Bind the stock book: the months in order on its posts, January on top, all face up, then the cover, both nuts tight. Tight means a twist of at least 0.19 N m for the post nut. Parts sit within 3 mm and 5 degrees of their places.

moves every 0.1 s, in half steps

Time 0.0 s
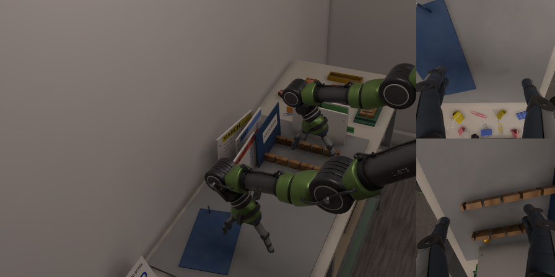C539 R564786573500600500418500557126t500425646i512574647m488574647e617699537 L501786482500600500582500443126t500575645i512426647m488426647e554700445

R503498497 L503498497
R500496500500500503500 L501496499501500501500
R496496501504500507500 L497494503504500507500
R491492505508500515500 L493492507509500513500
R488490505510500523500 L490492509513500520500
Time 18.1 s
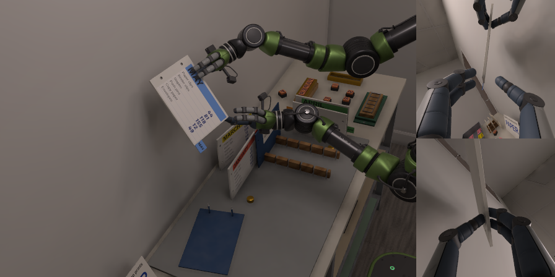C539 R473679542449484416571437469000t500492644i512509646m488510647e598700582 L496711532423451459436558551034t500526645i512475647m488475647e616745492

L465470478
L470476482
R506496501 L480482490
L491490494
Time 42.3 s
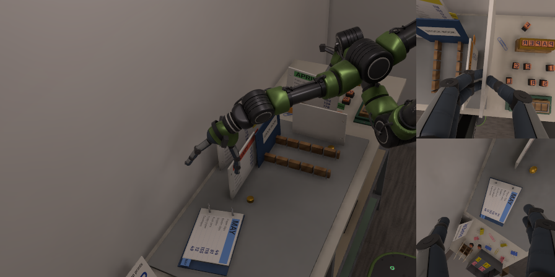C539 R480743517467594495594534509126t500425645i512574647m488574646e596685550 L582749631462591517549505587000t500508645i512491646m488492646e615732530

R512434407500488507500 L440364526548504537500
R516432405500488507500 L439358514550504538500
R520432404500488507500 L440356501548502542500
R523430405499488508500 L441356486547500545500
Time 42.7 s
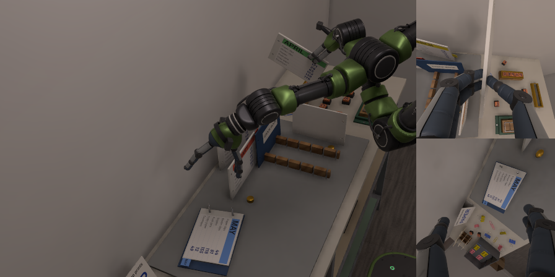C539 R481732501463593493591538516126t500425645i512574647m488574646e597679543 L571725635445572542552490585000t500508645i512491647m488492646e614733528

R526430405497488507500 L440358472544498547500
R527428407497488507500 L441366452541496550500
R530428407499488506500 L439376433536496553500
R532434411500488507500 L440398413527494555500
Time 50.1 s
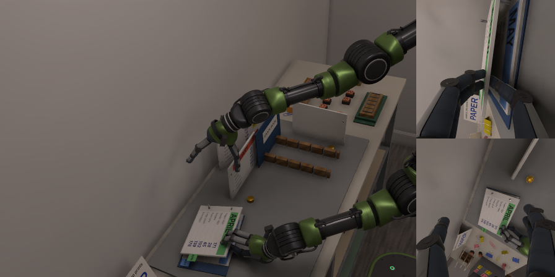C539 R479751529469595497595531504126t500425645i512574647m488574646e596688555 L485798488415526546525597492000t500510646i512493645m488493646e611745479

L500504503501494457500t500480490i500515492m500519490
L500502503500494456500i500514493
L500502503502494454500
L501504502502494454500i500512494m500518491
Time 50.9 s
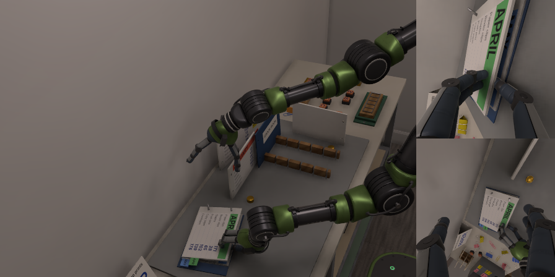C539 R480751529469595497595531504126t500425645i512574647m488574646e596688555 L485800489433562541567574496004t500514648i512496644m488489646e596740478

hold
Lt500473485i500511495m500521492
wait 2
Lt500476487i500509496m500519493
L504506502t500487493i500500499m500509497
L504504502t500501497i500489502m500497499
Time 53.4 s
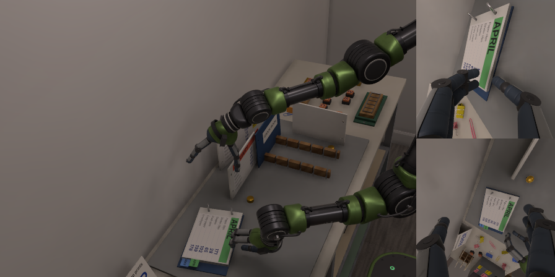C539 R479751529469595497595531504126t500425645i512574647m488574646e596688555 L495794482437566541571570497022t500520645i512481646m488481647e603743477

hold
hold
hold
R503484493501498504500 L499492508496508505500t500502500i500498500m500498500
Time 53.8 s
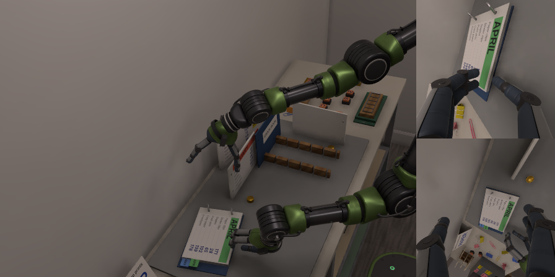C539 R479751529469595497595531504126t500425645i512574647m488574646e596688555 L495794482437565541571571497022t500520645i512481646m488481647e603743477

R497470482499496508500 L493486517491516511500
R492446461498490514500 L484478536484532522500
R489426447496488518500 L477470551478544531500
R489404429495484523500 L474462563474558539500
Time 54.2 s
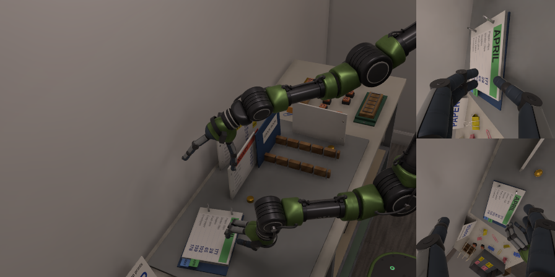C539 R477741521462592494592539509126t500425645i512574647m488574646e597690554 L491790489437561548558578476026t500522645i512479646m488479647e603743478

R490394424493484527500 L476456569469564542500
R496392419491484526500 L480452571465566544500
R505396420491484526500 L486452569464564543500
R515400421492484523500 L492448567463564544500
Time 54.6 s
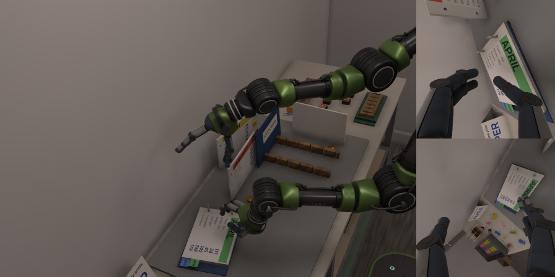C539 R475723507449585485583553515126t500425645i512574647m488574646e599692549 L488782501443557560520580443026t500522645i512479646m488479647e602743481

R522404420491484521500 L496444567463566544500
R530410422488486518500 L501442563463564544500
R536418423487486517500 L505438558463562544500
R545426426485488513500 L512434555459560546500
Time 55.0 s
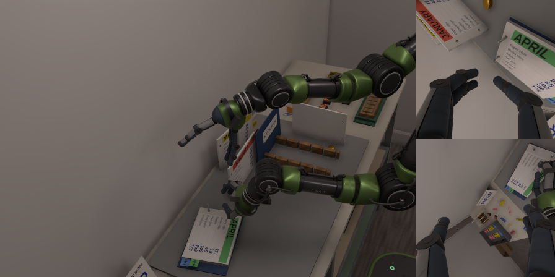C539 R480707493441577475575563518126t500425645i512574647m488574646e602695545 L487772512453558567475564427026t500522645i512479646m488479647e603743483

R549430428483488510500 L518428556458562548500
R547438439479490508500 L528428559458560548500
R539450452475494503500 L531432564459558546500
R521470475469498498500 L537446582458560540500
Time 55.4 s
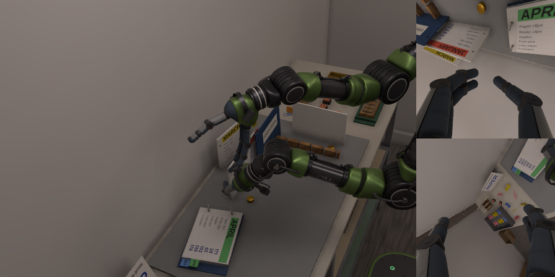C539 R487697482440571463572568513126t500425645i512574647m488574646e606698542 L492760523461563567434532431026t500522645i512479646m488479647e607744485

R502486496466504490500 L532458603455564537500
R482516520466510483500 L522472630451568531500
R473542534470514475500 L509484646449568525500
R473566544478516469500 L499492653448564520500
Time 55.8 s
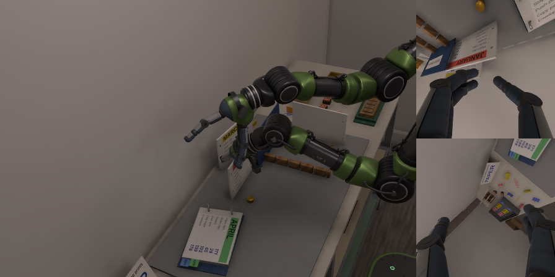C539 R484701484445569452580560496126t500425645i512574647m488574646e605698545 L495756545474577559409500459026t500522645i512479646m488479647e604743490

R478578552487516465500 L492494653448562517500
R487590561499516461500 L493496658446562517500
R492594572508516460500 L495496661443562516500
R497588586518516460500 L505500661443560516500
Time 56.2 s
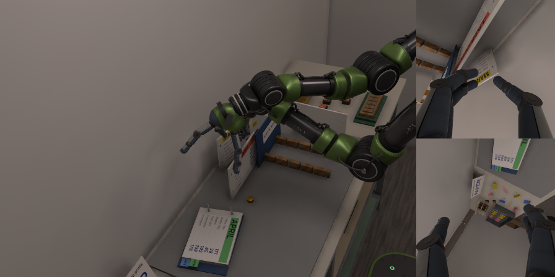C539 R481717495458580457591540487126t500425645i512574647m488574646e601694548 L494757572485591538401484499026t500522645i512479646m488479647e591736505

R501580600526514461500 L513506656443558514500
R503566621535514463500 L527514651443558514500
R507556633540512464500 L539520644443558514500
R511540639541510468500 L549522630447554511500
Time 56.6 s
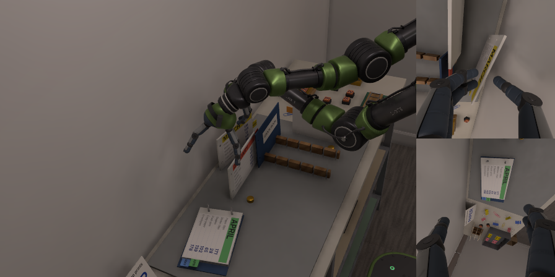C539 R481730517476594477597522486126t500425645i512574647m488574646e595685552 L498760598485599509410483540026t500522645i512479646m488479647e583724524

R516526632539506472500 L553522612453548509500
R516514609533504477500 L548516584463538507500
R513504579524502483500 L541512557473528507500
R511500543515502490500 L524506530
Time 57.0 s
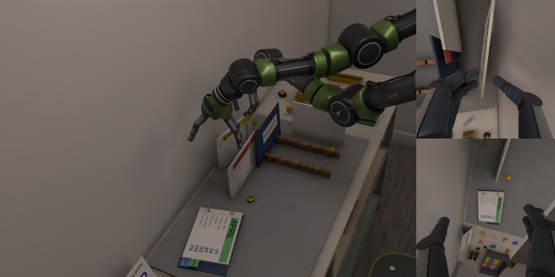C539 R482733535488599495598511486126t500425645i512574647m488574646e591676556 L505763612481598490422491562026t500522645i512479646m488479647e583713538

R508498519
hold
L503496498500500500500
hold
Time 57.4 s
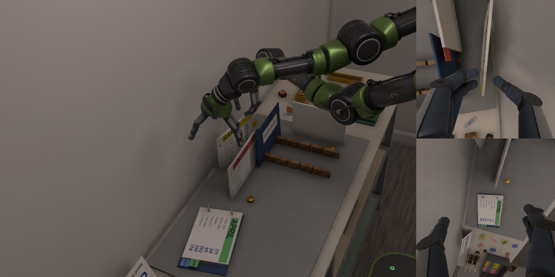C539 R483733536489599497599510486126t500425645i512574647m488574646e590673557 L506763613480597489423491563026t500522645i512479646m488479647e584713539

L503498500
hold
hold
L502504499498500497500
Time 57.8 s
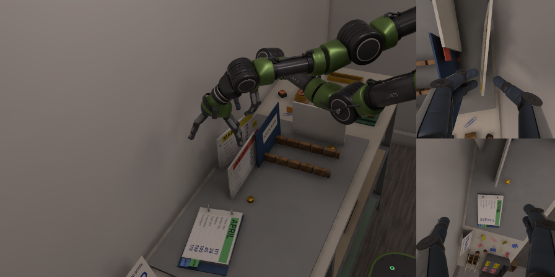C539 R483733537489599497599510486126t500425645i512574647m488574646e590673557 L506763613480597489423491563026t500522645i512479646m488479647e584712539

L499510498495500493500
L494522499493500490500
L493532497490500490500
L495540496
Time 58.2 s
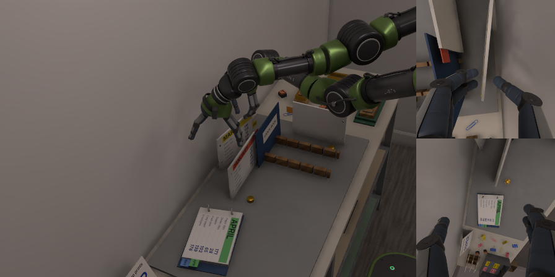C539 R482733536489599497599510486126t500425645i512574647m488574646e590673557 L504768613486598485422499563026t500522645i512479646m488479647e581707542

L497544492497500495500
L499538491
L500526493
L501514494
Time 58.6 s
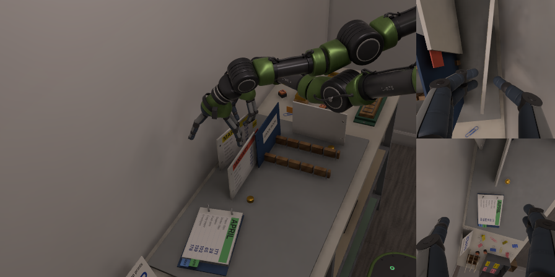C539 R482733537489599497599510486126t500425645i512574647m488574646e590673557 L504774612487598484422501563026t500522645i512479646m488479647e579704543

hold
hold
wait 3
L506496498
hold
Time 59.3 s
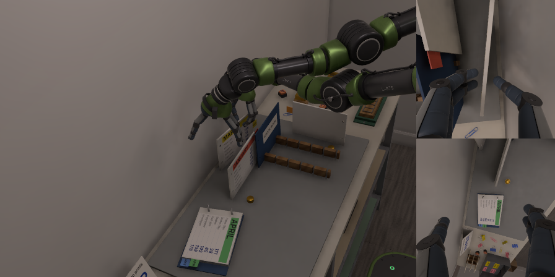C539 R482733536489599497599510486126t500425645i512574647m488574646e590673557 L503775612487598484422500563026t500522645i512479646m488479647e578704543

hold
L505498497
hold
hold
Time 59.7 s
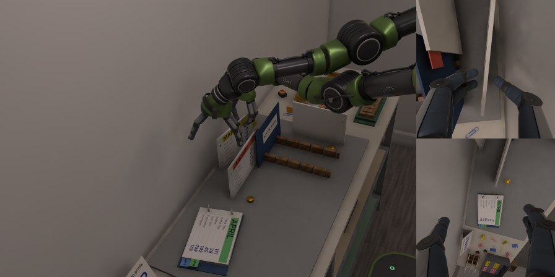C539 R482733536489599497599510486126t500425645i512574647m488574646e590673557 L504775611487598484422500563026t500522645i512479646m488479647e579704543

hold
Lt500495500i500504500m500505500
hold
Li500504500m500505500
Lt500495500i500504500m500505500
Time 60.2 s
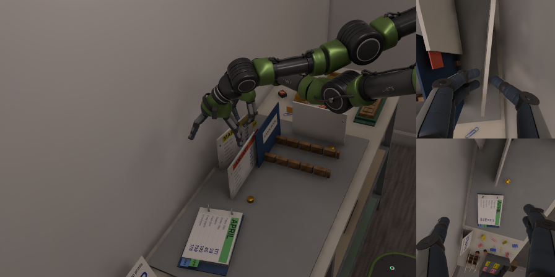C539 R482733536489599497599510486126t500425645i512574647m488574646e590673557 L504775611487598484422500563019t500518645i512482646m488483647e579705543

Lt500495500i500504500m500505500
Li500504500m500505500
Lt500495500i500504500m500505500
Lt500495500i500504500m500506500
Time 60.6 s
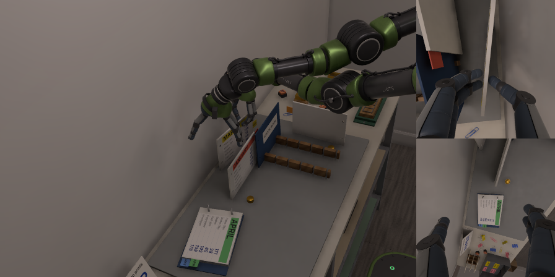C539 R482733536489599497599510486126t500425645i512574647m488574646e590673557 L504775611487598484422500563008t500513645i512487646m488489647e579705543

Lt500495500i500504500m500506500
Lt500501500i500504500m500501499
Lt500501500i500504500
Li500505500m500500499
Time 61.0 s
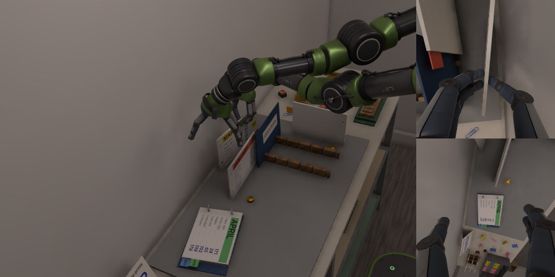C539 R482733536489599497599510486126t500425645i512574647m488574646e590673557 L504775611487598484422500563005t500512646i512490647m488491647e579705543

Lt500499500i500500499m500501500
Lt500490496i500505498m500507498
Lt500482491i500511494m500513494
Lt500478487i500516492m500517491
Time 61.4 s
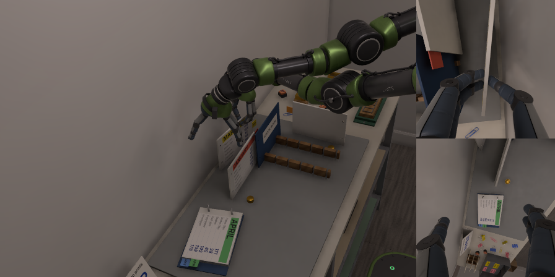C539 R482733536489599497599510486126t500425645i512574647m488574646e590673557 L504775611487598484422500563001t500510645i512491646m488492646e579705543

L504490499t500480489i500516492
L504476499
R506492498500498503500 L500456497501498502500i500516492m500516492
R501486494499496506500 L497436492505496504500
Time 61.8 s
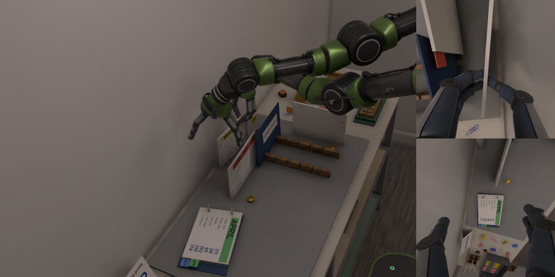C539 R482733536489599497599510486126t500425645i512574647m488574646e590674557 L504772611487598484422500563000t500509644i512492646m488492646e579706542

R493466483499492513500 L489428478513490511500
R479440468499486523500 L481434460524482520500
R469414451497480534500 L475438431535472529500
R465392437498476541500 L474438403546466533500
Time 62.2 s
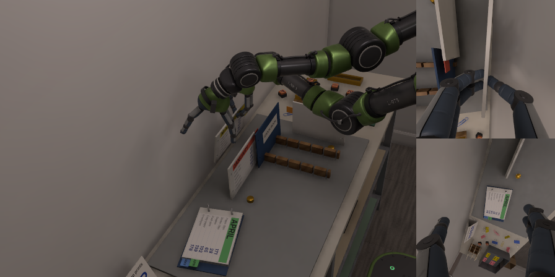C539 R477722530475597494597525495126t500425645i512574647m488574646e592678556 L499759604476597498416481551000t500509644i512492646m488492646e584717534

R471384432497474544500 L477432376549464534500
R481384435496476542500 L483428360548464532500
R494398443495480538500 L490430352545466529500
R503408449493484532500 L496432350540470525500
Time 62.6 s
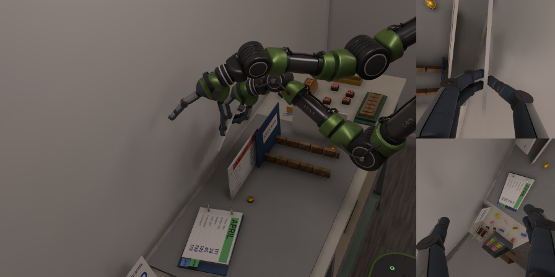C539 R473703518453588488588548507126t500425645i512574647m488574646e594683553 L496748580457589519414454523000t500509644i512491646m488492646e594734513

R510422456493486527500 L505436349538472522500
R515430460491488526500 L509438348537474518500
R520442463492490523500 L516442351538476515500
R521450468490492520500 L521444354535478512500
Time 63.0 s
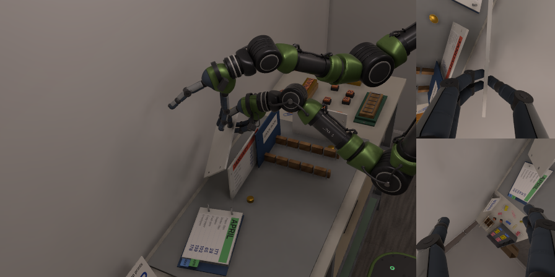C539 R475691511442579480579561511126t500425645i512574647m488574646e597688551 L497737553445578531418443497000t500509644i512491646m488492646e606742497

R520458476490494517500 L528448357540478508500
R518466484487496517500 L534450355548476505500
R512476496484498516500 L539456359559474500500
R507488510482500516500 L542462369568474495500
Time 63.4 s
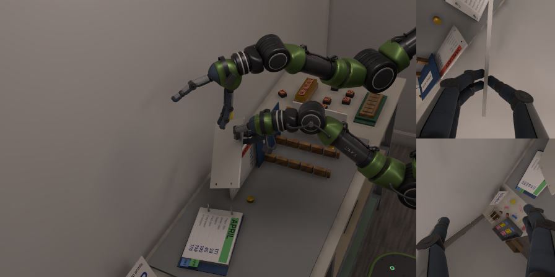C539 R477685508435571473572569507126t500425645i512574647m488574646e600694551 L502729528438565545421447468000t500509644i512492646m488492646e619746485

R497498524478504514500 L537476390578478488500
R488512535477506509500 L529494413583480482500
R480522541476508505500 L514516433584482477500
R477534544478508501500 L502538447582484471500
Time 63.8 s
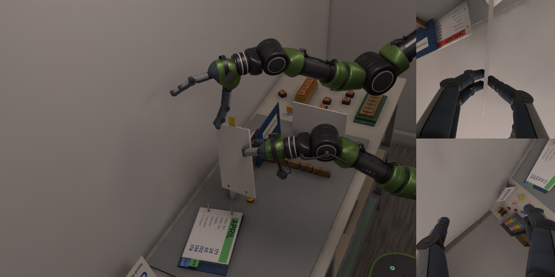C539 R474687513430563466569573495126t500425645i512574647m488574646e601699555 L506728513438544565423480440000t500509644i512492646m488492646e631746482

R478542541480508497500 L490556455580486467500
R482550533483506493500 L484568460577488467500
R487564524486506488500 L480584458576488465500t500482491i500517492m500517492
R493580515490504483500 L476596456576486462500
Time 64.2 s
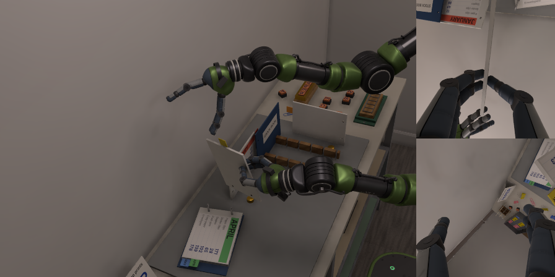C539 R470697519432563462572568485126t500425645i512574647m488574646e601700559 L503741506440523577428527436000t500509644i512492646m488492646e632746482

R502600506498504477500 L471606452579484463500
R510620503506504471500 L468608452578482464500
R520636500516502467500 L465604451576480468500
R531646502524500465500 L465594454572480470500
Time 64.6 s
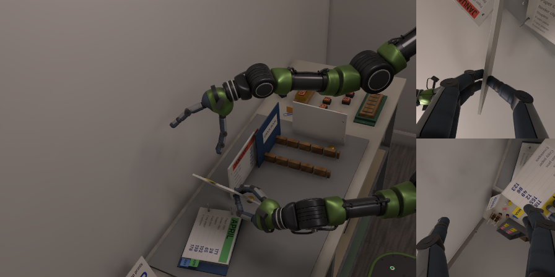C539 R471719519444576466582555486126t500425645i512574647m488574646e600699559 L496759497434499575445568452000t500509644i512492646m488491647e628746482

R542648507532498462500 L467584457569478475500
R551648513538496463500 L469574461563478477500m500519490
R557640518539494465500 L470564462559478480500
R562632525540492466500 L473558465555478480500
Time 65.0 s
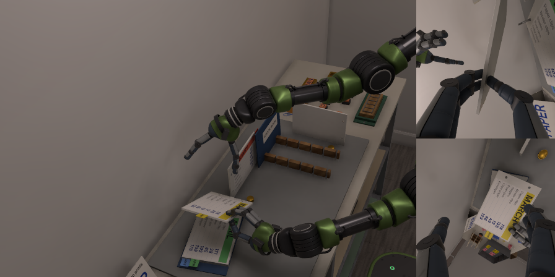C539 R480746522463591484593537498126t500425645i512574647m488574646e600698556 L490772490424482562460589477000t500509644i512492646m488491647e622746481

R563616526539490469500 L475554469547480483500
R557596525535490473500 L481554474538482485500
R547570521525492480500 L488546479529486489500
R529538513513496488500 L495538489517492493500
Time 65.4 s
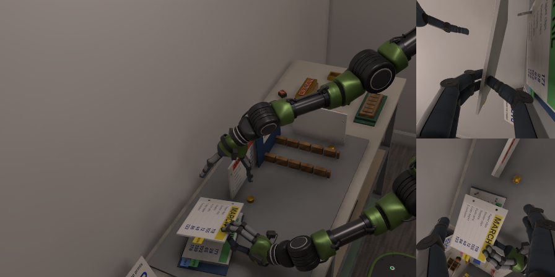C539 R489763526478598500597522509126t500425645i512574647m488574646e600696554 L486781485416476549470595495000t500509644i512492646m488491647e617745479

R516514508 L499522496508496497500
hold
Lt500484492m500520489
hold
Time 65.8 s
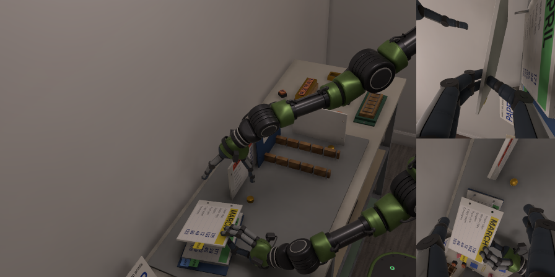C539 R490764527479598502597520510126t500425645i512574647m488574646e599695554 L486784484415476548471596496000t500509644i512492646m488491647e615745479

R506496501
L503496500501500502500
hold
hold
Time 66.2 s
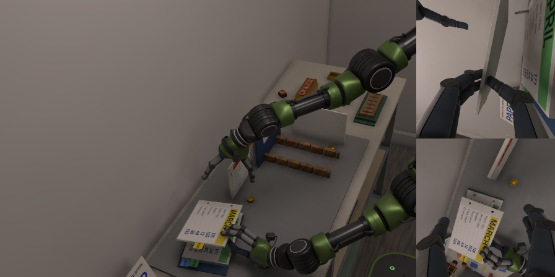C539 R490764526479598502597520510126t500425645i512574647m488574646e599695554 L486784484415476548471596496000t500509644i512492646m488491647e615745479

hold
L504500509500500503500
L503504518498498504500
L504510526495498506500
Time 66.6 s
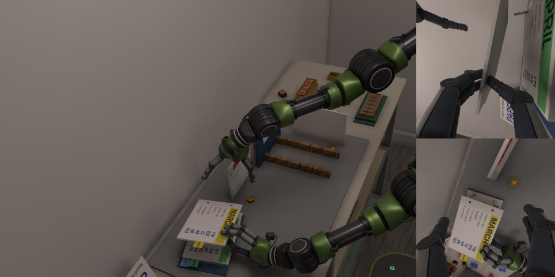C539 R490764526479598502597520510126t500425645i512574647m488574646e599695554 L486784486415475547469595495000t500509644i512492646m488491647e615745479

L505512531492498506500
L506512525493498505500
L504512516
L503512508500498503500
